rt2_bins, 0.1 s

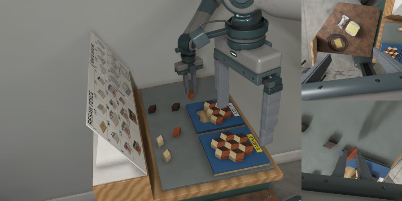R 370 -573 100, 0 0 -100, -100 4 0, 26. L 646 197 550, 0 0 -100, 0 -100 0, 128. Base. Camera 965 610 955, -26 -79 -56, -91 39 -13

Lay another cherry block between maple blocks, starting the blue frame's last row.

0 129 141 128 128 128 115 227 128 128 128 128 128 128 0 128 128 128
